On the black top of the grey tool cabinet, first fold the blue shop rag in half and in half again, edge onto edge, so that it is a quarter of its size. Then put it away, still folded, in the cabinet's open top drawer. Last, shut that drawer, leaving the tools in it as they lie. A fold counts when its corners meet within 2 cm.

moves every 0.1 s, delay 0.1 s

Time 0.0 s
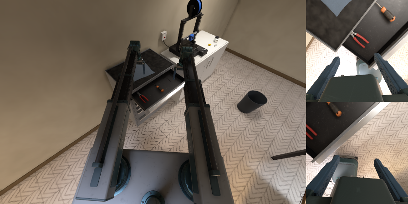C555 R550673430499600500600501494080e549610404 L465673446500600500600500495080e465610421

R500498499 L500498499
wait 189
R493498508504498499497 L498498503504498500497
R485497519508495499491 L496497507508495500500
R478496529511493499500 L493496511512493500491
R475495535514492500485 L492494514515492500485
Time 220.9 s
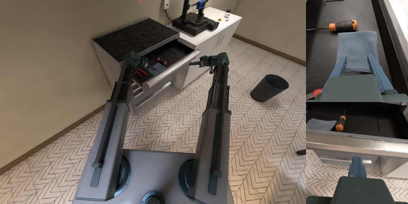C555 R567647447446559560574500567000e593610386 L496655442554572544567495426055e461610388

L495506495495500504500
hold
hold
hold
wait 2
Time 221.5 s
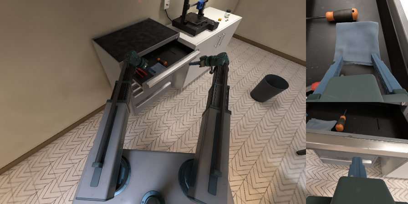C555 R567647447446559560574500567000e593610386 L494658440550577540568494427064e462610390

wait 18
L499504499497498504500
L499510499495496507500
L500510499494497508500
L500508499495499506500
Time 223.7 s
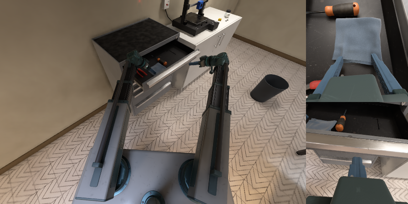C555 R567647447446559560574500567000e592610386 L494662440543582537571495430064e466610392

L501506501495500505500
L502504501496501504500
L502501501
hold
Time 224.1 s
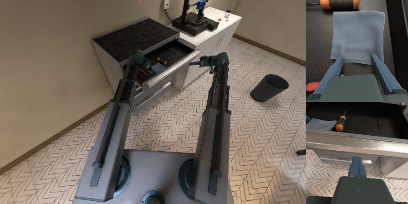C555 R567647447446559560574500567000e592610386 L495664441539586532570495429064e468610396

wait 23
L499499499499500501500
L499500499498500502516
L498500500
L496500501
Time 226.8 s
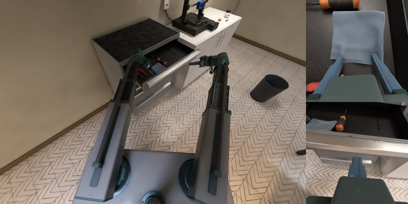C555 R567647447446559560574500567000e593610386 L495665441538587532571495429064e469610396

L495500503499500500500
L495500503
L497500502
L498499501499499499500
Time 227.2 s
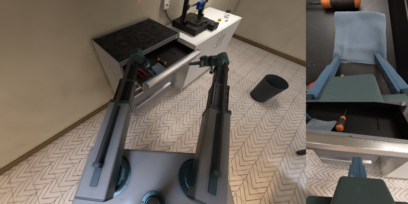C555 R567647447446559560574500567000e592610386 L493665442538587532570496429080e468610397

L498495501502499497500
L498490501505499494500
L498485499506499492500
R500497498 L499484497507500492500
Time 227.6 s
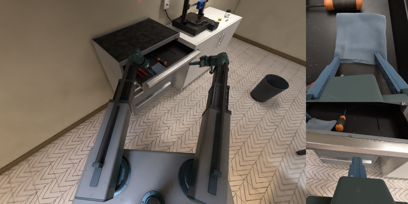C555 R567648447446559560574500567000e593610386 L493663442541584536571496430080e466610394

L499483498507500493500
L498484499507499493500
L498489498
hold
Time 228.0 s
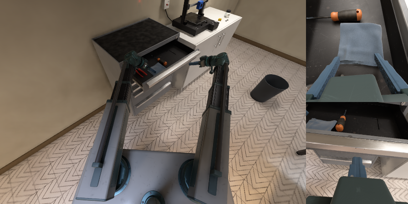C555 R568647447446559560574500567000e593610385 L492657442550574545571495430080e461610388

L500497499
L500498500500500500500
hold
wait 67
L500488499506503497500
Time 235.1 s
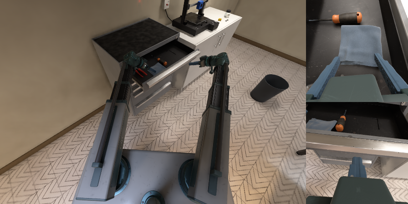C555 R567647447446559560574500567000e593610386 L493657442550574545571495430080e461610388

R499500500499500499500 L500479499512505495500
R495506504496500496500 L500474499515506494500
R491512509494500494500 L502473500516506495500
R489510511495500495500 L502474501516506495500
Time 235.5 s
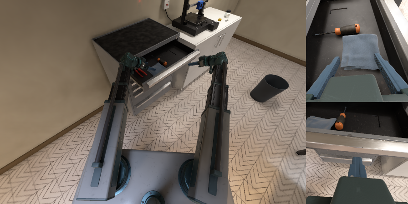C555 R566650448448563558574500567000e591610387 L493649442558562553566503424080e457610384

R489504511 L503474501516506496500
R489499511 L503474501516505496500
R489498511 L504473501517505497500
R489498512 L507474502517505498500
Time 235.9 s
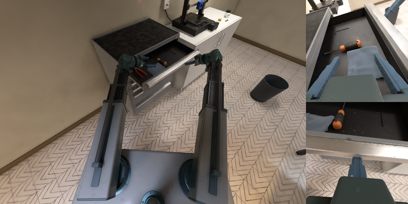C555 R562652453450567555574500567000e586610394 L494639442566546560560517422080e454610380

R487498514 L510474504517505499500
R484498517 L516475507517504499500
R481498520 L520476508516504500500
R478498525 L518481508513503500500
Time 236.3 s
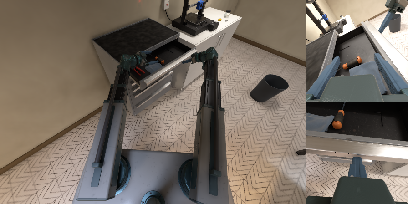C555 R556652459450567555574500567000e582610399 L500629445570530565554536424080e455610379

R474498528 L513486506510502500500
R470498532 L507491503506501500500
R468498535 L502496500
R465498538
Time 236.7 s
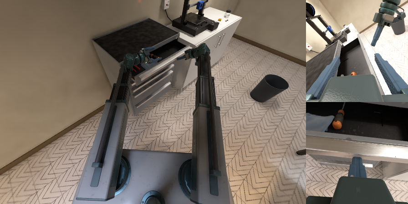C555 R545652471450567555574500567000e574610410 L505624447572522566552546428080e459610381

R463498540
R463498540
R464498539
R470498532
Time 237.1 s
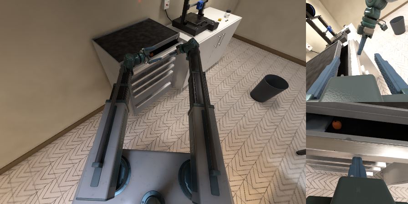C555 R531652487450567555574500567000e562610425 L505624447572522566552546428080e460610381

R477498524
R484497516 L500498499
R488497512
R492497507
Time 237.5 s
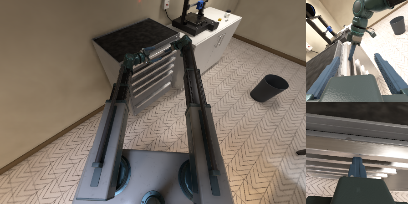C555 R522652497450566555574500567000e553610436 L505625447572522566552546428080e459610381

hold
hold
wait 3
R501498499
L501499498
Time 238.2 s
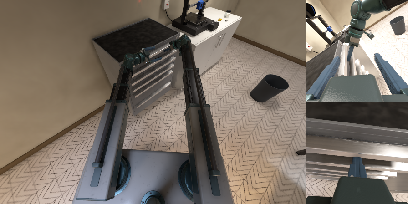C555 R521652498450566555574500567000e551610438 L505625447572522566552546428080e460610381

R501498499
L500498499
hold
hold
hold
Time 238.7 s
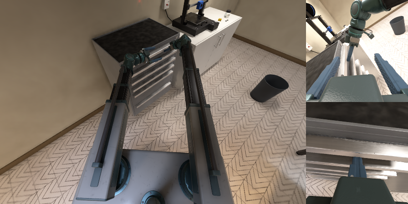C555 R521652498450566555574500567000e552610438 L505625447572522566552546428080e460610380

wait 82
R507498491500500500523
R514498483500500500540
R522497474500500500540
R525497471500500500540
R522497475500500500540
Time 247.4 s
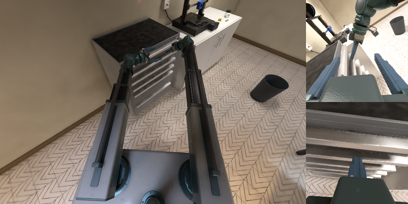C555 R528652490450566555574500567005e559610428 L505625447572522566552546428080e460610380

R515498482500500500540
R508498490500500500540
R503498496500500500539
hold
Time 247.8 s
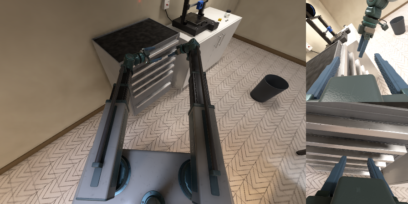C555 R533652484450566556574500567055e562610424 L505624447572522566552546428080e460610381

hold
hold
hold
hold
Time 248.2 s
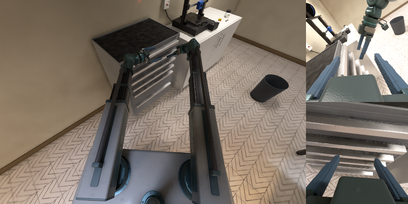C555 R534652484450566555574500567080e563610424 L505625447572522566552546428080e460610381

R499498499
hold
hold
hold
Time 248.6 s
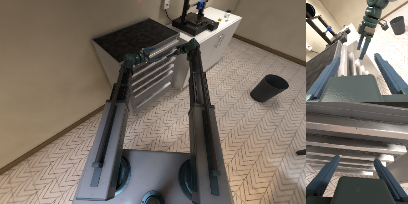C555 R533652484450566555574500567080e562610424 L505625447572522566552546428080e460610381

hold
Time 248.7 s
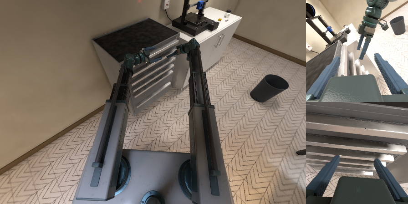C555 R533652484450566555574500567080e562610424 L505625447572522566552546428080e460610381

hold
hold
hold
hold
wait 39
done
